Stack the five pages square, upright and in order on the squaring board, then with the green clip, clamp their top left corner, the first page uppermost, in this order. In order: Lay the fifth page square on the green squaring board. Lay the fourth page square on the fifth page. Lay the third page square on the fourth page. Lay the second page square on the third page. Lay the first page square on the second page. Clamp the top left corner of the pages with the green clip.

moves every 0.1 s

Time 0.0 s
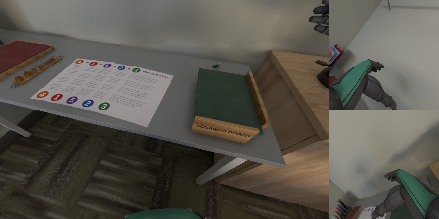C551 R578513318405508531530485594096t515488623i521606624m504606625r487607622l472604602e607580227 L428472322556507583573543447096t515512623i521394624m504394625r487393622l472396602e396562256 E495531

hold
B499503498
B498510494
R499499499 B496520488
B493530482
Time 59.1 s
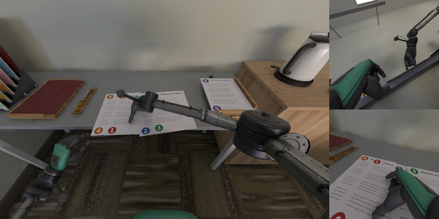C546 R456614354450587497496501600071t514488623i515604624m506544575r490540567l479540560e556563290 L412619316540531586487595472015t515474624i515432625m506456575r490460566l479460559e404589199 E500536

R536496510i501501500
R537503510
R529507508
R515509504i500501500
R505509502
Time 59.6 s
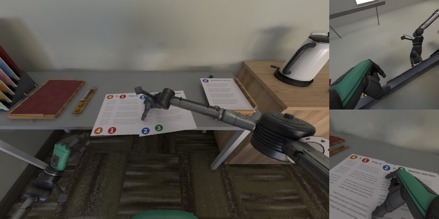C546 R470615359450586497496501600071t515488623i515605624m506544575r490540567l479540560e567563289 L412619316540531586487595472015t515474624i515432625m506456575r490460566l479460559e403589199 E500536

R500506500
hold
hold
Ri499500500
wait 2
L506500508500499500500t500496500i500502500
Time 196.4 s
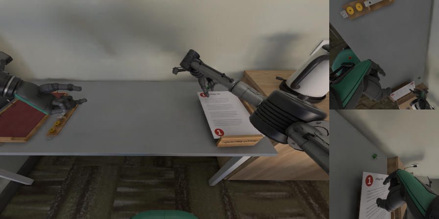C546 R555595373542585469559500581027t515518624i515576625m506544574r490540566l479539560e565551296 L424566329593514534516401497023t515479625i515427626m507456574r490460566l479461560e371533230 E500536

B541485499
B539485500
B538486500
B535487500
B533488500
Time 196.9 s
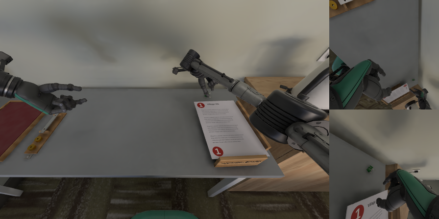C546 R555595372542585469559500581027t515518624i515576625m506544574r490540566l479539560e564551294 L424566329593515534517401497023t515479625i515427626m507456574r490460566l479461560e370533227 E500536

R499499499500500499500 B529489500
L500499499 B525491500
R500499499 B520492500
B516494500
B511496500
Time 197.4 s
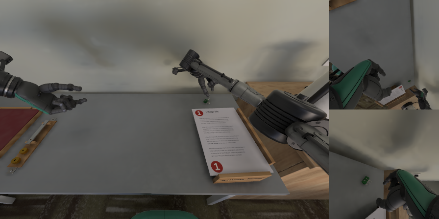C546 R555595372543585469559500581027t515518624i515576625m506544574r490540566l479539560e564551294 L424566329593515534517401497023t515479625i515427626m507456574r490460566l479461560e370533227 E500536

hold
hold
hold
hold
hold
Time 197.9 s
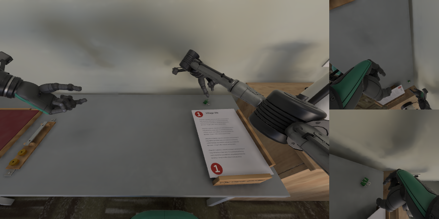C546 R555595373543585469559499581027t515518624i515576625m506544574r490540566l479539560e564551294 L424566329593514534516401497023t515479625i515427626m507456574r490460566l479461560e370533228 E500536

hold
hold
hold
hold
R500504500e498510499 L500504500
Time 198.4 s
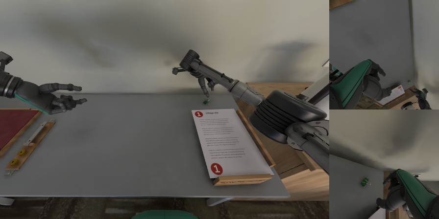C546 R555595372543585469559500581027t515518624i515576625m506544574r490540566l479539560e564551294 L424566329593514534516401497023t515479625i515427626m507456574r490460566l479461560e370533227 E500536

R500514500499500500500e496529499 L500513501e500510502
R499523500e495545500 L500521501499500500500e500518502
R499525500e496552500 L500524501e500520501
R500518501e495547500 L501518500500500499500e500515499
R501508500e493535498 L501509498e500505498
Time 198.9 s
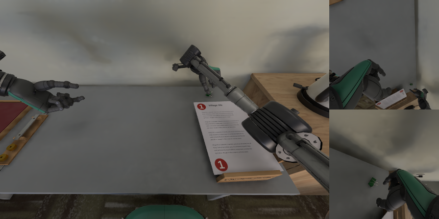C548 R555595368542585468559501581027t515518624i515576625m506544574r490540566l479539560e562562289 L424566325593515534517401498023t515479625i515427626m507456574r490460566l479461560e370531224 E500536

R500498499501500500500e492519497 L500499498e500497498
R500495498e494506497 L500496498501500500500
hold
hold
L500501501
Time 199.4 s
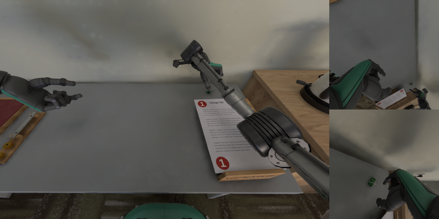C549 R555592367542585469559500581027t515518624i515576625m506544574r490540566l479539560e559564288 L424563323593515534517401497023t515479625i515427626m507456574r490460566l479461560e370527222 E500536

R501503503499500499500
R504507509499500498500
R506512514498500497500
R507518516498500497500
R506519513498500497500
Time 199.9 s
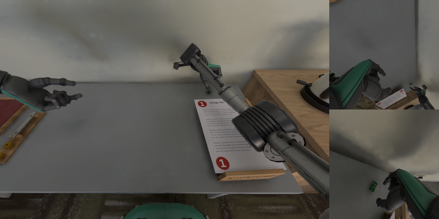C549 R557597372545583467559500580027t515518624i515576625m506544574r490540566l479539560e554560290 L424563323593515534517401497023t515479625i515427626m507456574r490460566l479461560e370527222 E500536

R504516506
R501509501
hold
R501501500
hold
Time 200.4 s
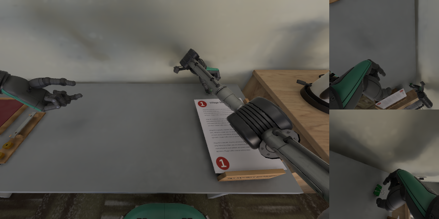C549 R558601373547582466559500581027t515518624i515576625m506544574r490540566l479539560e551558290 L424563323593515534517401497023t515479625i515427626m507456574r490460566l479461560e370527222 E500536

hold
hold
R502501499
R504503499500500501500
R504504499
R502504500
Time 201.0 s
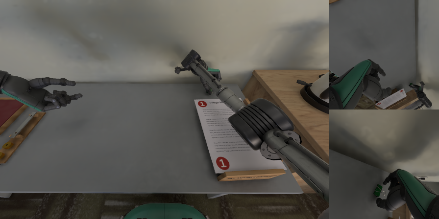C549 R559602373546582466559500581027t515518624i515576625m506544574r490540566l479539560e553559290 L424563323593515534516401497023t515479625i515427626m507456574r490460566l479461560e370527222 E500536

R500504500
R500504500
R500505500
R500505500
R500500500
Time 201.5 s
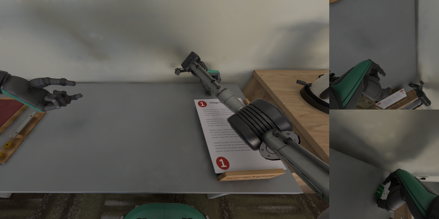C549 R559604374546582466559500581027t514518624i514576625m507544574r490540566l479539560e552559290 L424563323593515534516401497023t515479625i515427626m507456574r490460566l479461560e370527222 E500536

hold
hold
R501500499i500500501
hold
hold
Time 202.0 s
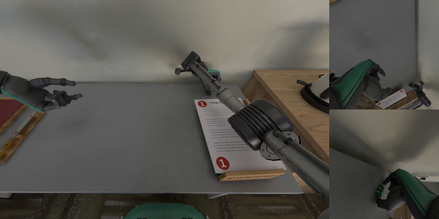C549 R559604373546582466559500581027t515517624i515576626m507544574r490540566l479539560e552560290 L424563323593515534516401497023t515479625i515427626m507456574r490460566l479461560e370527222 E500536

R498500500
R496500500
R494499499501501500500
R495499499
hold
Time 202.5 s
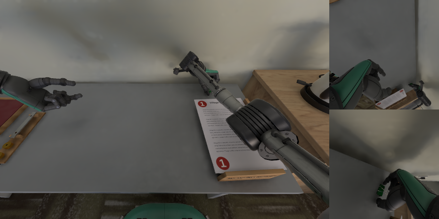C549 R557604373546582466560499580028t515517624i515577626m507544574r490540566l479539560e551560289 L424563323593515534516401497023t515479625i515427626m507456574r490460566l479461560e370527222 E500536

R499499500
Ri500500499
hold
Rt500503500i500496499
R500500500499501500500t500505500i500495500
R500499500
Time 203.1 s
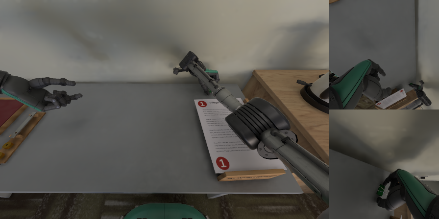C549 R557603373545582465561500579022t515521624i515573625m507544574r490540566l479539560e550559290 L424563323593515534517401497023t515479625i515427626m507456574r490460566l479461560e370527222 E500536

Rt500504500i500496500
Rt500503500i500496500
Rt500503500i500496500
Rt500503500i500496500
Rt500499500i500501500
Rt500510498i501490498m500500499r500501499l500500499
